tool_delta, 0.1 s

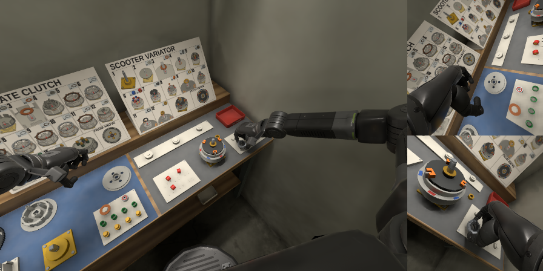R 168 630 480, 0 100 0, -64 0 77, 20, tips 15 23 124, 15 71 125, 7 45 63, -10 43 56, -22 41 51. L -379 504 270, 0 100 0, -9 0 -100, 22, tips 16 -21 106, 17 -73 107, 6 -43 74, -10 -40 66, -21 -39 59. Base. Head -15 50. Camera 666, 0 77 64, 100 0 0

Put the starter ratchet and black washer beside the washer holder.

R500501508500500500484t501514497i502487497m500499501r500499500l500500500 L549474503500500504494t501493499i501507498m500500498r500500498l500500499 B500500500 E500500
